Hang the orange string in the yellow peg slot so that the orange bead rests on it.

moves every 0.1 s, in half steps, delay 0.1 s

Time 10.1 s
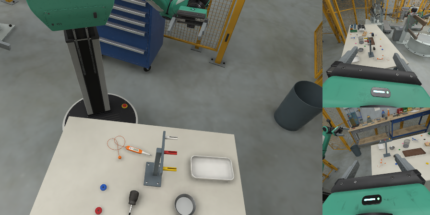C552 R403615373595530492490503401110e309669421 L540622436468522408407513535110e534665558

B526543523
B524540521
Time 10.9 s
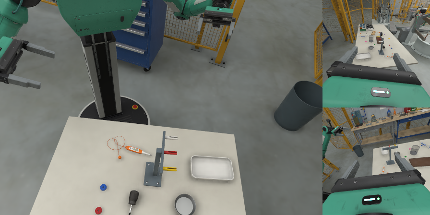C552 R435615368595530498497503400110e339669409 L567622441474522406405513529110e553665562

hold
hold
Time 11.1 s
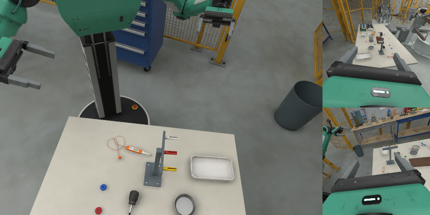C552 R436615368595530499497503400110e339669409 L568623440474522406405512529110e553665562

hold
hold
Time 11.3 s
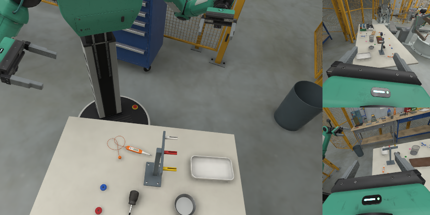C552 R437615368595530499497503400110e340669408 L569623440474521406405512529110e553665562

hold
R500500500
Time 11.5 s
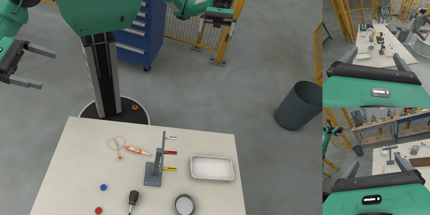C552 R437614368595530499497503400110e340669408 L568623440474521406405512529110e553665562

R508510497502504502500
R513524492503510506500
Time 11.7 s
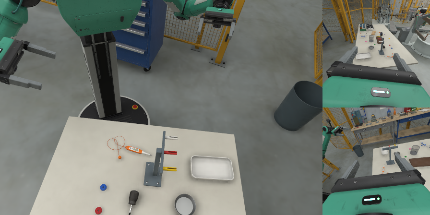C552 R437615368595530498497504400110e340669408 L569623440474522406405512529110e553665562

R518538487505516509500
R523548480508520511500
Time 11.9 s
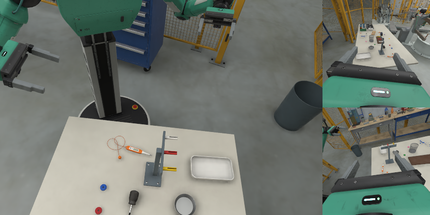C552 R439618366594533494492505400110e339669409 L569623440474522406405512529110e553665562

R530560473510524515500
R536570468511528517500e512508496
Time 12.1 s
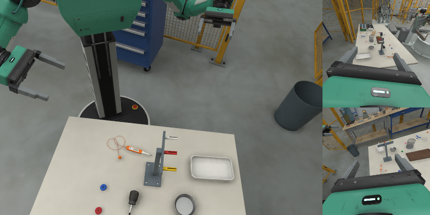C552 R442624364592538488484508402110e339669410 L569623440474522406405512529110e553665562

R538574468511530517500e523514495
R540576470511532517500e531520493
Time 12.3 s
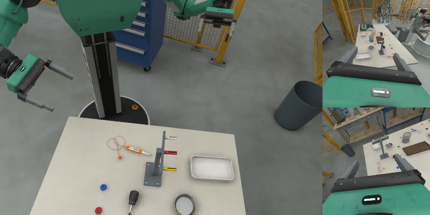C552 R446632360588544480473510404110e340670409 L569623440474522406405512529110e553665562

R538576472511532519500e541522492
R539578476513530518500e549526491
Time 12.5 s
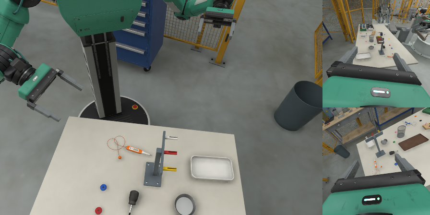C552 R451641357582551472462512408110e343672409 L569623440474522406405512529110e553665562

R540580480512530516500e556532496
R538582484511532517500
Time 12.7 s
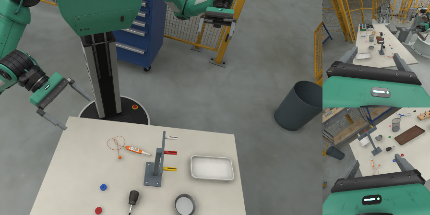C552 R455650354575557466451513414110e348675408 L569623440474522406405512529110e553665562

R539582488511532519500
R539582492513532518485
